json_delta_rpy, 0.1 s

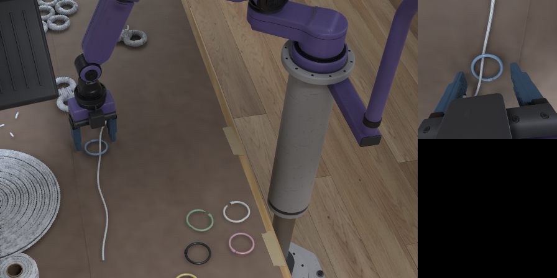R 512 -21 791, 0 0 -100, 98 17 0, 72. Camera 578 1119 1964, -20 -67 -72, -97 24 5

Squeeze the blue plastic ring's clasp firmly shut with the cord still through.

{"arm": {"position": {"x": 0.3, "y": 0.0, "z": 13.3}}}
